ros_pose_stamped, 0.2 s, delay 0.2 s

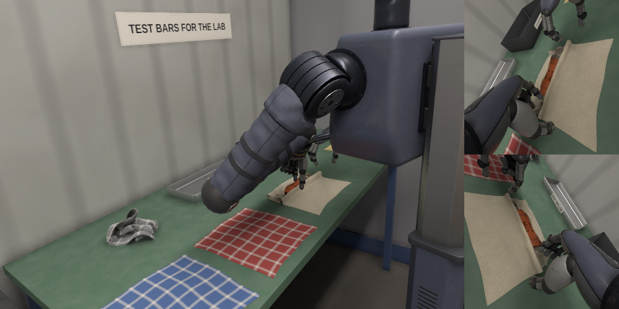R 415 -214 83, 0 0 -100, 60 80 0, 50, tips 15 14 124, 21 79 125, 4 79 125, -13 80 122, -27 82 109. L 348 -4 84, 0 1 -100, -89 46 0, 32, tips 15 -14 124, 15 -79 125, 7 -43 74, -10 -40 66, -21 -39 60. Base. Camera -385 728 530, 79 -52 -31, -57 -82 -9
right_pose: {position: {x: 0.4151, y: -0.2142, z: 0.0825}, orientation: {x: -0.318, y: -0.948, z: 0.001, w: 0.001}}
right_gripper: {position: 0.0501}
right_thumb: {thumb_x: 0.0149, thumb_y: 0.0143, thumb_z: 0.1242}
right_index: {index_x: 0.0209, index_y: 0.0794, index_z: 0.1253}
right_middle: {middle_x: 0.0039, middle_y: 0.0794, middle_z: 0.1254}
right_ring: {ring_x: -0.0129, ring_y: 0.0796, ring_z: 0.1220}
right_little: {little_x: -0.0275, little_y: 0.0818, little_z: 0.1095}
left_pose: {position: {x: 0.3478, y: -0.0041, z: 0.0837}, orientation: {x: -0.520, y: 0.854, z: 0.002, w: 0.002}}
left_gripper: {position: 0.0319}
left_thumb: {thumb_x: 0.0152, thumb_y: -0.0141, thumb_z: 0.1243}
left_index: {index_x: 0.0155, index_y: -0.0787, index_z: 0.1251}
left_middle: {middle_x: 0.0065, middle_y: -0.0434, middle_z: 0.0743}
left_ring: {ring_x: -0.0098, ring_y: -0.0401, ring_z: 0.0662}
left_little: {little_x: -0.0211, little_y: -0.0387, little_z: 0.0599}
base: {forward: 0.0000, left: 0.0000, turn_left: 0.000}

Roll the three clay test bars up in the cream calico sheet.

right_pose: {position: {x: 0.3976, y: -0.2164, z: 0.0750}, orientation: {x: -0.243, y: -0.970, z: -0.002, w: 0.003}}
right_gripper: {position: 0.0367}
right_thumb: {thumb_x: 0.0150, thumb_y: 0.0229, thumb_z: 0.1237}
right_index: {index_x: 0.0208, index_y: 0.0731, index_z: 0.1248}
right_middle: {middle_x: 0.0039, middle_y: 0.0733, middle_z: 0.1254}
right_ring: {ring_x: -0.0129, ring_y: 0.0735, ring_z: 0.1221}
right_little: {little_x: -0.0275, little_y: 0.0762, little_z: 0.1095}
left_pose: {position: {x: 0.3317, y: -0.0085, z: 0.0762}, orientation: {x: -0.469, y: 0.883, z: 0.002, w: 0.002}}
left_gripper: {position: 0.0212}
left_thumb: {thumb_x: 0.0153, thumb_y: -0.0232, thumb_z: 0.1238}
left_index: {index_x: 0.0154, index_y: -0.0709, index_z: 0.1247}
left_middle: {middle_x: 0.0065, middle_y: -0.0434, middle_z: 0.0744}
left_ring: {ring_x: -0.0098, ring_y: -0.0403, ring_z: 0.0664}
left_little: {little_x: -0.0208, little_y: -0.0386, little_z: 0.0600}
